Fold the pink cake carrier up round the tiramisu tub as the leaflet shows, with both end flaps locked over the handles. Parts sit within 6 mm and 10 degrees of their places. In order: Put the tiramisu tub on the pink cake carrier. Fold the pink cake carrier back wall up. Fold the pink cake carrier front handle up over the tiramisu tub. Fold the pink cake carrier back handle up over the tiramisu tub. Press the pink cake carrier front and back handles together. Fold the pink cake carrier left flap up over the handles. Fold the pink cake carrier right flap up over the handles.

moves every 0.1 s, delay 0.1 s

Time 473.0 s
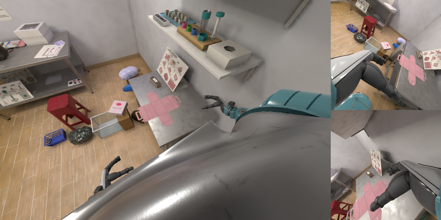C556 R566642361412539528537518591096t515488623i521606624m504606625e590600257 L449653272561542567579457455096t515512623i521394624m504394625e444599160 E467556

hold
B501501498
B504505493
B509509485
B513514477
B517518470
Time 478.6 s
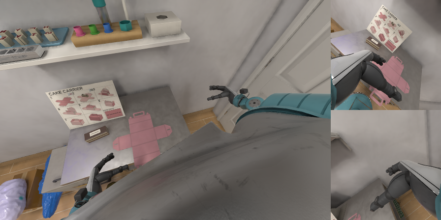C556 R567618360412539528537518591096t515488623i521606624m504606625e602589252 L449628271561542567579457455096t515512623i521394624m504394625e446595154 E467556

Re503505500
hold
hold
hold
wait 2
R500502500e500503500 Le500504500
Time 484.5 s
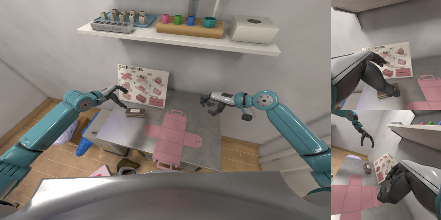C554 R548610331469595499427477564011t517527606i518564608m506543574e615585257 L443614357549585517507515401088t515505625i521402625m504402625e389585259 E498554

R486504514507472482500t500501500i500499500m500501500 L483494536506507511500
R490503513506475484500i499504501m500500501 L486495530505506509500
R493502511504482487500m500500502 L490496521504504507500
R496501508503489491500 L493497513503503505500
R498500503502494496500 L496498506
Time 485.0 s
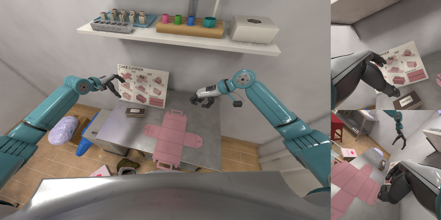C554 R544612338496600501404496528011t517529606i517565608m506543574e607582276 L436611371538591520494523403088t515505625i521402625m504402625e391580270 E498554

L499499502
hold
hold
L500501500
R500503500 L500504500
R500508500e499509500 L500508500e500508500
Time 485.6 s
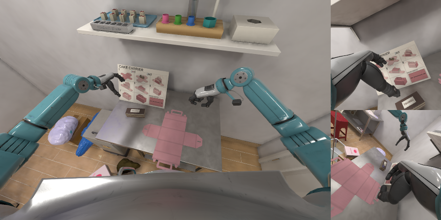C554 R543612338497600502404497526011t517529606i517565608m506543574e606582276 L436612372537591520494524403088t515505625i521402625m504402625e391580271 E498554

R500513500e500515501 L500513500e500515500
R500518500e501519501 L500518500e500521500
R500521501e501520501 L500521500e501524500
R500526500e501522500 L500526500e502526499
R500525500e501521500 L500526500e501525500
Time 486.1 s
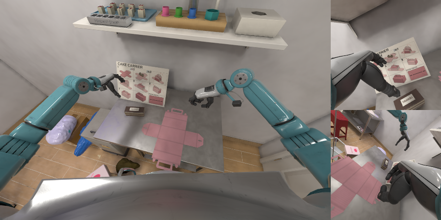C554 R543613337497600502404497526011t517529606i517565608m506543574e607584275 L436612370537591520494524403088t515505625i521402625m504402625e392583269 E498554

R500523500e501521501 L500524500e501524500
R500521501e501521501 L500521500e500523500
R500520500e501520502 L500519500e499522501
R500520500e502520502 L500520500e499522501
R500521500499500500500e502521502 L500522500e500523501
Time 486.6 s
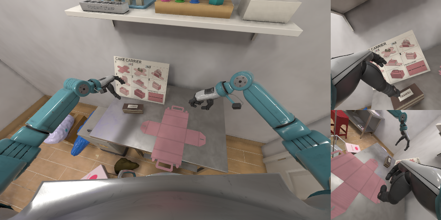C554 R543614335497600502404497526011t517529606i517565608m506543574e608584274 L436613369537591520494524403088t515505625i521402625m504402625e392584267 E498554

R500522500e501521501 L500522500e500523501
R500521500e502520501 L500520500e499522501
R500519500e502520501 L500519500e499522501
R500519500e502521501 L500520500e499522501
R500521500e502521501 L500521500e499522501
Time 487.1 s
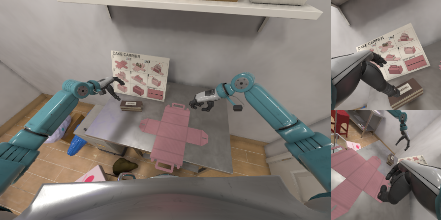C554 R543614332497600501404497526011t517529606i517565608m506543574e609584272 L436614366537591520494524403088t515505625i521402625m504402625e392585265 E498554

R500521500e503521501 L500521500e499522501
R500520500e503520502 L500520500e499522501
R500520500e503520502 L500520500e499522501
R500520500e503520501 L500520500e499522501
R500520500e503520501 L500520500e499522501
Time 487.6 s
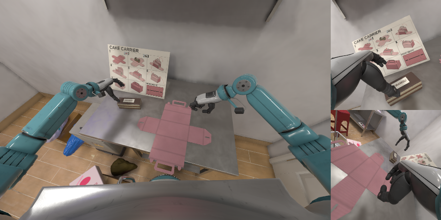C554 R544614329497600501404497526011t517529606i517565608m506543574e610584269 L436614363537591520494524403088t515505625i521402625m504402625e391586262 E498554

R500520500e503520502 L500519500e499522501
R500518500e503520502 L500518500e498522501
R500514500e504518503 L500515500e497521502
R500510500501500500500e504513503 L500510500e498516501
Re503506501 Le499508501
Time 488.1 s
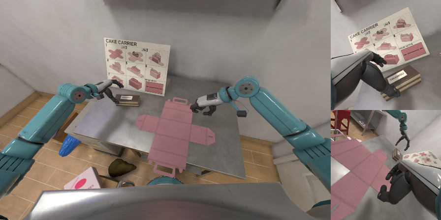C554 R544612325497600501404497526011t517529606i517565608m506543574e612582267 L436612359537591520494524403088t515505625i521402625m504402625e390586259 E498554

hold
hold
R500501500 L500501500
hold
hold
R500501506 L501504501
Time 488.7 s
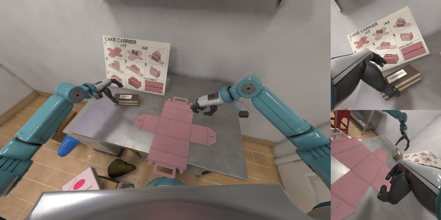C554 R544611325497600502404497526011t517529606i517565608m506543574e612581267 L436611358537591520494524403088t515505625i521402625m504402625e390585259 E498554

R500502516 L503509502
R499504528 L506516504
R499505539 L508522506
R500505545 L509525507
R500505547 L510525506
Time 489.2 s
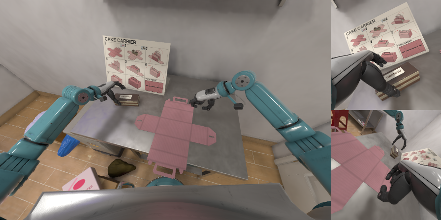C554 R544613339497600501404496526011t517529606i517565608m506543574e604581277 L439618361537591520494524403088t515505625i521402625m504402625e395589260 E498554

R499504539 L508520505
R499503528 L506514503
R500502516 L503507501
L501503500
hold
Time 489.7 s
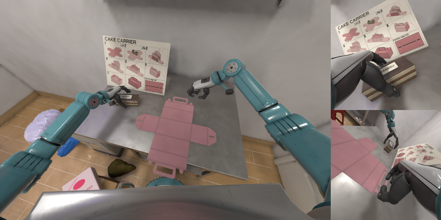C554 R543615354497600501404497526011t517529606i517565608m506543574e596578286 L442626362537591520494524403088t515505625i521402625m504402625e398591261 E498554

hold
Lt500499500i500502500m500501500
Lt500494500i500508500m500507500
Lt500489500i500513500m500512500
Lt500489500i500513500m500512500
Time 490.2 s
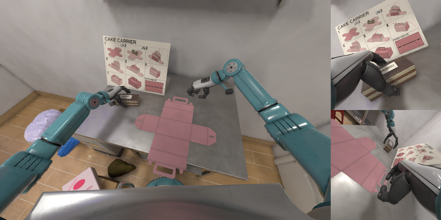C554 R543615354497600502404497526011t517529606i517565608m506543574e596578286 L442626362537591520494524403075t515499625i521410625m504408625e398591261 E498554

Lt500490500i500513500m500512500
Lt500490500i500505500m500511500
Lt500502500i500499500m500505500
Lt500501500i500501500m500500499
Lt500491499i500507499m500502499
Lt501482499i500513499m500505499
Lt501479498i500515499m500507499
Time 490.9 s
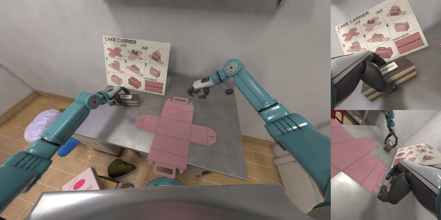C554 R543615354497600502404497526011t517529606i517565608m506543574e596578286 L442626362537591520494524403057t516491624i521418625m504419625e398591261 E498554

R499501501 L501497499m500507499
R499502502 L503493498t501478497i499516498m500509499
R498503503 L507487496501500500500i499515498
R498504503 L512482493
R497506504 L520483487500501500500
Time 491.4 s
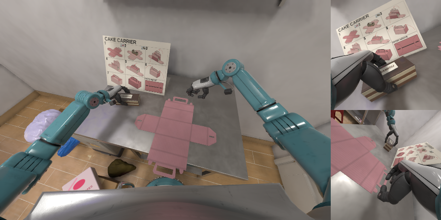C554 R543616355497600502404497526011t517529606i517565608m506543574e595579287 L445622360537591520494524403056t515491624i521420625m504421625e398591260 E498554

R496508505 L529488482500503500500
R495509506 L535493478500503500500
R495510507 L538497475500503500500
R494511508500500500500 L540498474500504499500
R494512508 L541499474500504500500
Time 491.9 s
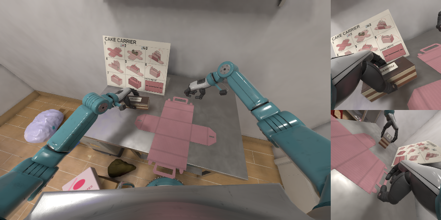C554 R540621359497600501404497526011t517529606i517565608m506543574e590579289 L464619348538591518488524404056t515491624i521420625m504421625e403597256 E498554

R494512508 L541499474500504500500
R494512508 L541499474500504500500
R495511507 L540499474499504500500
R495511506 L540499474499504499500
R495510505 L541499473500504499500
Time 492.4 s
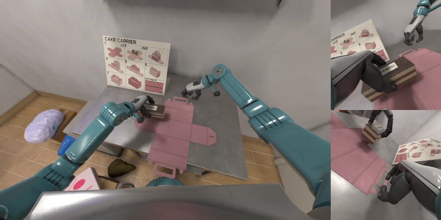C554 R537628363497600501404497526011t517529606i517565608m506543574e583579292 L486619334539591515482524405056t515491624i521420625m504421625e414604253 E498554

R496508505 L541499474500504500500
R497507504 L539500475500504500500
R498507503 L536502477500503500500
R498506503 L531505480500502500500
R498504502 L525508483
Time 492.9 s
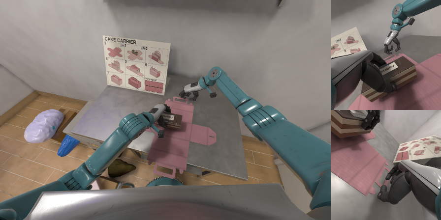C554 R535632365497600501404496526011t517529606i517565608m506543574e579578294 L507620320540591513476524406056t515491624i521420625m504421625e428609249 E498554

R498503502 L518508488e509503495
R499502501 L512506492e502500500
R499501501 L506503496e499499502
hold
R500500500
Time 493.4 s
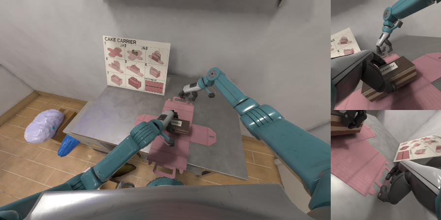C554 R535633366497600502404497526011t517529606i517565608m506543574e578578294 L512623317540591513476524406056t515492624i521420625m504421625e430610248 E498554

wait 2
R500502500 L500500500
R500504500 L500503501
R500506500 L500506501
R500508499 L500508500
R500509499 L501507500
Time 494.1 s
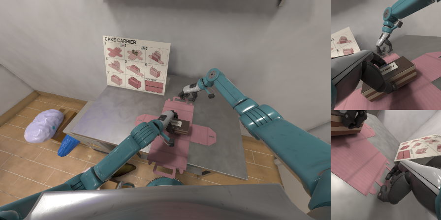C554 R535635366497600502404497526011t517529606i517565608m506543574e577579294 L512625318540591513476524406056t515492624i521420625m504421625e430610247 E498554

R500508500 L501505501
R500506500 L500504500
R501504500 L500504500
R501504500
Rt500500501
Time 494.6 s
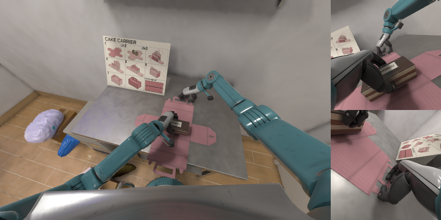C554 R535637366497600502404496526010t518529606i517565607m506543574e576579294 L512626318541590513476524406056t515491624i521420625m504421625e430610247 E498554

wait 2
Rt500503501i500496500
Rt500504501
Ri501495501
Ri501495500
Rt500498500i501495500
Rt500497500i500495500
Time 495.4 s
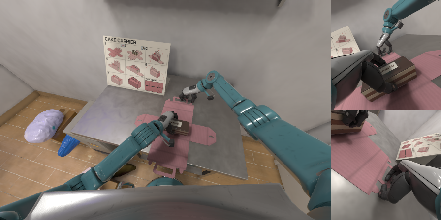C554 R535637366497600502404496526004t518531606i519558607m506543574e577579294 L512626318541590513476524406056t515492624i521420625m504421625e430610247 E498554

R500504500i500496501
Ri500496501
Ri500496501
Rt500500501i500499500
Rt501505499i501497498m500500498
Rt501509497i502493496m500500497
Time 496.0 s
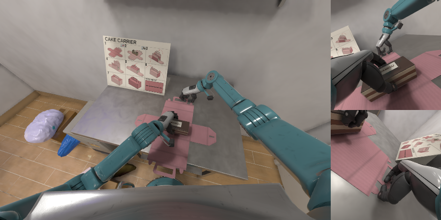C554 R535637366497600502404496526004t518530606i519554607m506543574e576579295 L512626318541590513476524406056t515491624i521420625m504421625e430610247 E498554

R501503499t501510496i502491494m500500497
R500500499501500499500i501489494m500500497
R500497498503500499500m500500497
R500493498505500499500t499508495i499489492m500500497
R499489497507499498500
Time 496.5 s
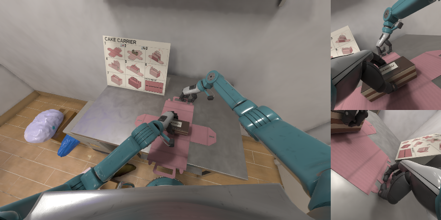C554 R535636366498600505404497527001t519533607i522555609m506543569e579580292 L512626318541590513476524406056t515492624i521420625m504421625e430610247 E498554

R499485497509499498500m500500497
R499482496512500497500
R499479494514500496500i502489493m500500497
R498476492516500496500
R497476489517500496500m500501498
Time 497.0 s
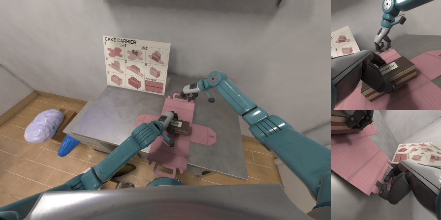C554 R535626365504596527403497526001t519533607i523555609m506543565e590584285 L512626318541590513476524406056t515492624i521420625m504421625e430610247 E498554

R497476486518499496500
R496475484519499496500t500507497i498494498m500501498
R495476482520500495500t501507498m500501499
R496483486515500496500t501508497
R499493494t501509496i500494496
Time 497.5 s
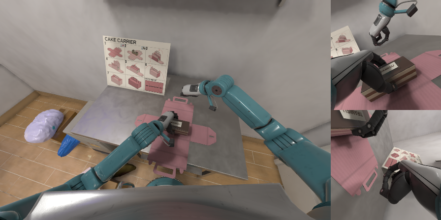C554 R533612358512581558403496524000t517538605i521548606m506545563e599588275 L512626318541590513476524406056t516492624i521420625m504421625e430610247 E498554

R500499500t502510496
hold
R500500500t501505498i500497498m500501498 L500499500500500500500
Rt501500500i500501500m500501497
Rt501499500i500501500m500500501
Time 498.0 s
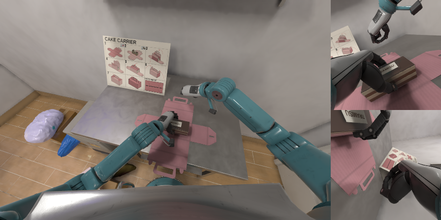C554 R533611357512579560403496524000t517539605i520549606m506546562e599588274 L512626318541591513476524406056t515492624i521420625m504421625e430610247 E498554

Ri500501500m500498504
Rm500498505
Rm500499504
R501503502497500501500t500499500i500503500
R501507504494500502500t500494501i499509501m500500502
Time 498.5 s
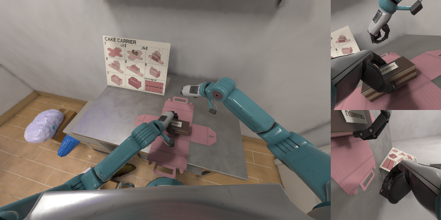C554 R533612357512580559403496524000t518537605i520551607m506544566e599587275 L512626318541590513476524406056t515492624i521420625m504421625e430610247 E498554

R501511506490500503500t500491501i498514501m500500507
R501515508486500503500i498512501
R502516510484500504500m500500506
R503517510483500504500m500500502
R502517510483500504500i500499500
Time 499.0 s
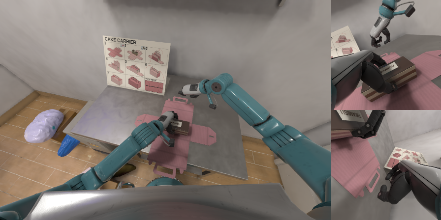C554 R534619361507592539403496525011t518529606i518566608m506544574e594585282 L512626318541590513476524406056t515492624i521420625m504421625e430610247 E498554

R502517510484500504500i500499500
R502517510484500504500
R502517510484500504500
R502517509487500504500
R502516506490500503500
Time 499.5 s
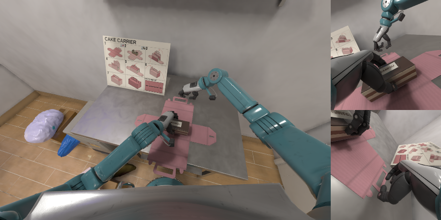C554 R534629365499600510403496526011t518528606i518565608m506544574e583580291 L512626318541591513476524406056t515492624i521420625m504421625e430610247 E498554

R502515503494500501500 L500500500
R501514501
R500512500
R500510500500500500500
R500508500
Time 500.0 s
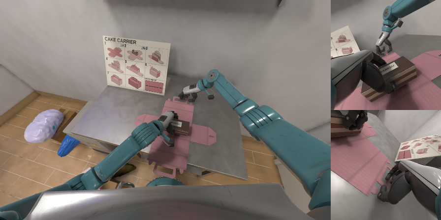C554 R535636366497600502403496526011t518528606i518565608m506544574e577579294 L512626318541590513476524406056t515492624i521420625m504421625e430610247 E498554

R500505501
R500504500
hold
Lt500477498m500508498
hold
Rt500502501i500498500
Rt500505500i501495500
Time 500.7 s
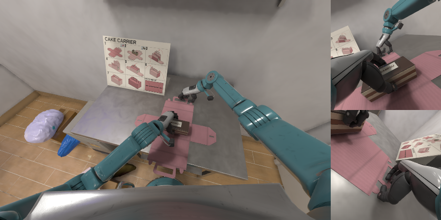C554 R534637366497600503403496526011t518529606i518565608m506544574e577579294 L512626318541590513476524406056t515492624i521420625m504421625e430610247 E498554

hold
Ri500495500
Rt500497501i500496501
Ri500496501
Ri501496501
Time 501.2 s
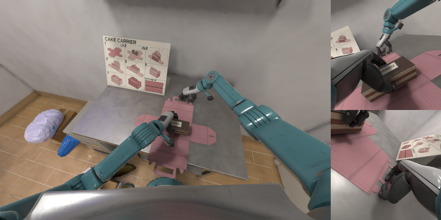C554 R534637366497600503403496526004t518532606i518558607m506544574e577579294 L512626318541590513476524406056t515492624i521420625m504421625e430610247 E498554

Ri501495501
Ri500495500
Rt500501500i500499499
Rt501506498i501497497m500500498
Rt501510496i502493495m500500497
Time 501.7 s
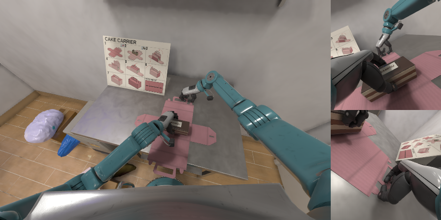C554 R534637366497600503403496526003t518530606i519554607m506544574e577579294 L512626318541590513476524406056t515492624i521420625m504421625e430610247 E498554

Rt501510496i502490494m500500497
R501501499501500499500t500508496m500500497
R500497499502500499500m500500497
R501493500504500499500m500500497
R500489499507500498500
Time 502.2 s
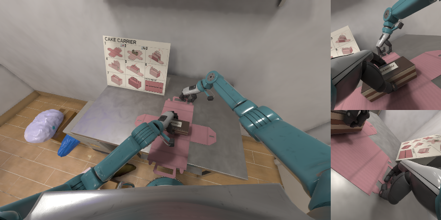C554 R534636366498600505403497526001t517533607i519556609m506544569e579580293 L512626318541590513476524406056t515492624i521420625m504421625e430610247 E498554

R500486498510500498500m500500497
R499483497511500498500
R499479495513500497500m500500497
R498477492516500496500
R498476490517500496500m500501498
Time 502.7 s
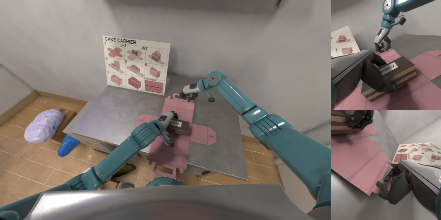C554 R534626365503597526403497525001t518533607i519556609m506544565e590584285 L512626318541590513476524406056t515492624i521420625m504421625e430610247 E498554

R497476488517500496500
R496475485519500496500
R495475482520500495500
R494476479520499495500
R494478477520499495500
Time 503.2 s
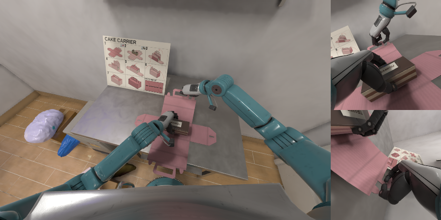C554 R533612358512581558403497524002t518533607i519556609m506545563e599587274 L512626318541590513476524406056t515492624i521420625m504421625e430610247 E498554

R494480476520500495500
R493482475521500495500
R493485473521500495500
R493488473520500495500
R493491474518500495500
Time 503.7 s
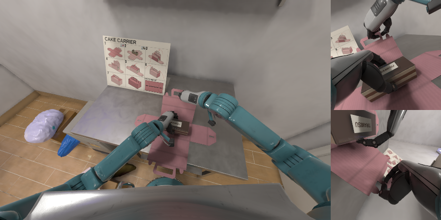C554 R530601346517551584403497522002t518533607i519556609m506545563e601595260 L512626318541591512476524406056t515492624i521420625m504421625e430610247 E498554

R494494477516500496500
R497498488508500498500
R500501502498500500500
R504506517489500502500
R506510526483500504500
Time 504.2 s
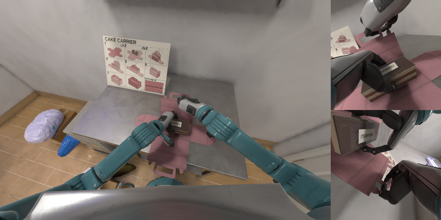C554 R528598340519539590402497522002t518533607i519556609m506545563e601597257 L512626318541591513476524406056t515492624i521420625m504421625e430610247 E498554

R507513528480500505500
R506514526480500505500
R504510516487500504500
R502504505495500502500
R500500500
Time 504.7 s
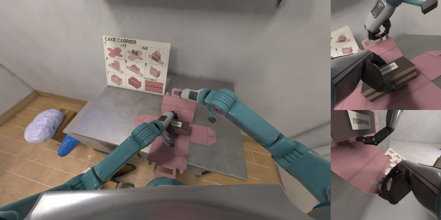C554 R531605351515565575403496523002t518533607i519556609m506545563e602590268 L512626318541591513476524406056t515492624i521420625m504421625e430610247 E498554

hold
R500500500t505499501i499502503m499498502
Rt506496506i499503503m499500505
Rt506496506i499504503m500500505
Rt504498506i502496501m500500505
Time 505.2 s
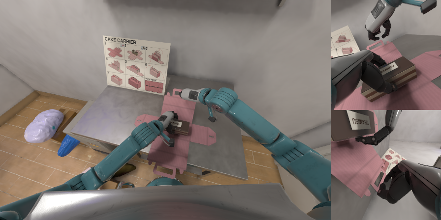C554 R531605351515565574403496523006t523530612i518559612m506544567e602590268 L512626318541591513476524406056t515492624i521420625m504421625e430610247 E498554

Rt502497505i502496501m500501505
Rt500496505i502496501m500501505
Rt499494505i501495501m500501505
Rt498493504m500501505
Rt498492504i500495500m500501505
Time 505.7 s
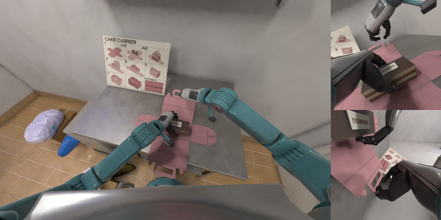C554 R531605351515565575403496523010t524523619i520551613m506545575e602590268 L512626318541591513476524406056t515492624i521420625m504421625e430610247 E498554

Rt498492504i500495500m500501505
Rt498492503i500495500m500500504
Rt498492503i500495500m500499503
Rt497492502i500495500m500499503
Rt495486501i499495500m500498505 L500501500t500481498i500511498m501506498
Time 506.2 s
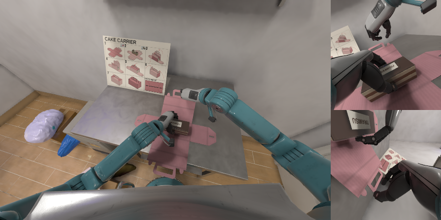C554 R531605351515565575403496523019t520510625i521544614m506545582e602590268 L512626318541591513476524406056t515492624i521420625m504421625e430610247 E498554

R502500500497501503500t496487501i500497502m500498505 Lt500493500i500504500m500502500
R504500499492503507500t497489500i500500502m500499505 Lt500501500i500499500m500499500
R508501499486506512500t498490499i500502504m500499505 Lt500501500i500499500
R512502499481509516500t499490498i500504504m500499505 Lt500502500i500498500m500498500
R514502498477510520500i500504504m500499505 Lt500502500i500498500m500498500
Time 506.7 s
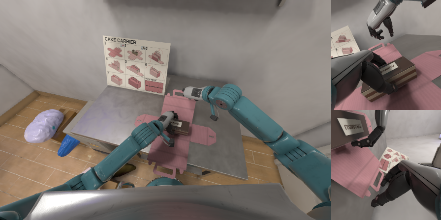C554 R534606350509580559407485533036t515492624i520544618m506542590e603589268 L512626318541590513476524406061t515494624i521418625m504419625e430610247 E498554

R516503498474511522500i501504504m500500505 L500500500t500504500i500494500m500494500
R517504499474511523500i501504503m500500505 L500496500i500494500m500493500
R517504499474511523500i501505503m499500505 L499490500t500501500
R517505498474512523500i500505503m499500505 L497482500500500499500t500498500
R517505497474512523500i500505503m500500505 L493477499500501498500
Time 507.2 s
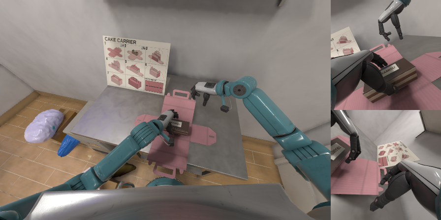C554 R542609348477596516427472562044t515488623i521551624m505542599e607587267 L512622318541590513476524406070t515497624i521412626m504412625e430610248 E498554

R517506497474511522500m500501505 L484477493501502493500t500498500
R517507498474511522500m500501505 L475481486502504487500
R516508498474511523500m500501505 L466488478502506480500
R515510498474511523500m500501505 L460493473503507476500
R513513501474512522500m500502505 L462499467503508473500
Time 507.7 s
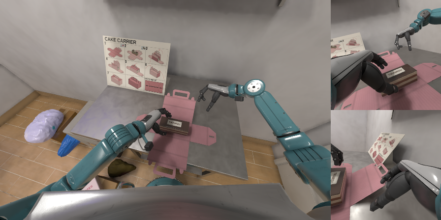C554 R550613345435573479456486589046t515488623i521554626m505544608e606589265 L496612307569572511477536410069t515495624i521412626m504412625e407604236 E498554

R510517504474512522500m500502505 L467506463503508472500
R508522507474511522500m500502505 L473514460503508473500
R505525509474511522500m500502505 L477520457503507473500
R501524510476511521500m499503505 L479524457503506474500e482480508
R497522509479510518500m499503505 L483526458502507476500e499499504
